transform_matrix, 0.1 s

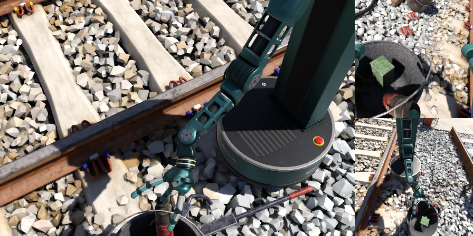R 695 190 509, 82 15 -55, 9 -99 -13, 148, tips 0 -84 152, 73 42 153, -74 43 152. Camera 779 566 1524, -25 -52 -82, -87 49 -4
matrix: 0.567 0.087 0.819 0.695 -0.061 -0.987 0.147 0.190 0.821 -0.134 -0.555 0.509; gripper: 0.148; thumb: 0.000 -0.084 0.152; index: 0.073 0.042 0.153; middle: -0.074 0.043 0.152

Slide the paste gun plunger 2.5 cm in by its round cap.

matrix: 0.567 0.087 0.819 0.692 -0.070 -0.986 0.153 0.189 0.820 -0.145 -0.553 0.510; thumb: 0.000 -0.084 0.153; middle: -0.081 0.047 0.148
